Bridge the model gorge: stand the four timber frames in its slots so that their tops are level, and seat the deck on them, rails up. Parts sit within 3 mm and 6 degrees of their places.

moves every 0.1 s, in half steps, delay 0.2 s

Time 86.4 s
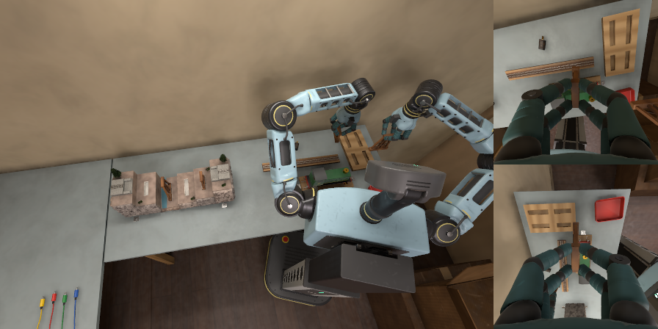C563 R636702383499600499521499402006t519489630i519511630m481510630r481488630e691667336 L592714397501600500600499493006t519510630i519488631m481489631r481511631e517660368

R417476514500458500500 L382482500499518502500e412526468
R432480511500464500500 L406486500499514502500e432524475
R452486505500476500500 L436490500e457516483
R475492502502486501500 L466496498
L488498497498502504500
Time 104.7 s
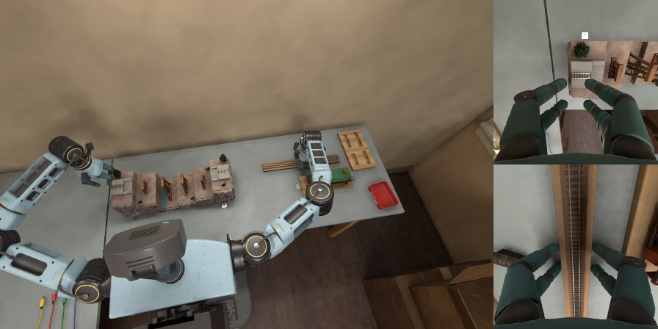C563 R569778391500600500512500401043t519471631i519530631m481530631r481470631e562703317 L364720344500600499599500514024t519520631i519480631m481480631r481520631e331674275

Rt500499500i500501500m500501500r500505500
Rt500513497i500481495m500481495r500518495
Rt500526490i500463484m500463484r500536484
Rt500535484i500451471m500450471r500547472
R499496497t500533484
Rt500532485
R499482497m500451471 L485500495
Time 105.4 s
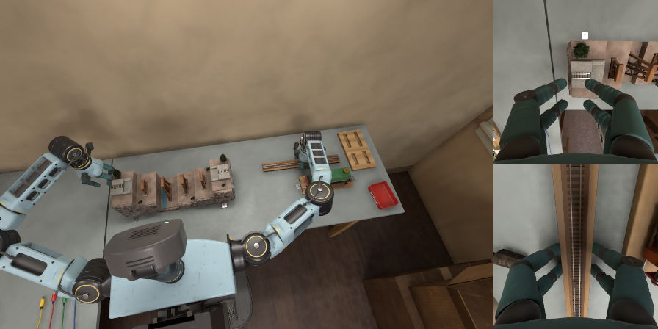C563 R569778391500600500513500401037t519475630i519528631m481528631r481475630e562703317 L364720344500600499599500514024t519520631i519480631m481480631r481520631e331674275

R499460497 L460500491
R497430497 L428498484
R493398495 L398498479
R485374494 L380500475
R477362492500498500500 L370500473e482528461
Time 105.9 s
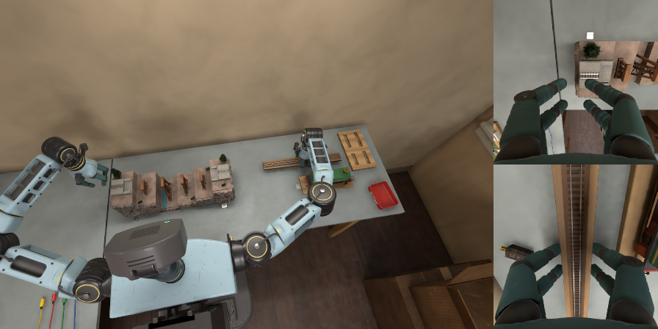C563 R569766391500600500513500401037t519475630i519528631m481528631r481475630e563701315 L353720342500600500599500514024t519520631i519480631m481480631r481520631e328678271

R465360489 L373500475
R454364486 L382500476
R438372482 L400500480
R423380477 L422500483
R406394474 L448500488
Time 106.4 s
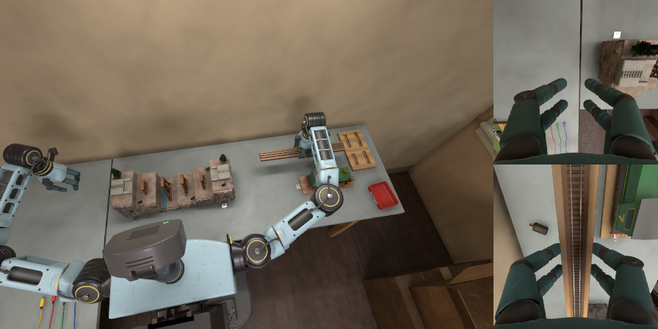C563 R562741389500600501513501401037t519475630i519528631m481528631r481475630e565694312 L330720338501600500599499514024t519520631i519480631m481480631r481520631e325684263

R395408471 L473500492
R383422468e486470511 L489498495
R376436465
R370450463 L499498497
R364462462
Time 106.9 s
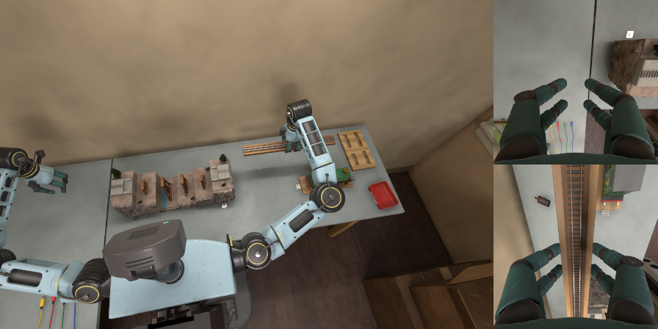C563 R538721383501600501513501401037t519475630i519528631m481528631r481475630e563689313 L323720336500600499599500514024t519520631i519480631m481480631r481520631e324685262

R362474461
R359484462499498502500
R360492460
R357496461
R358498460
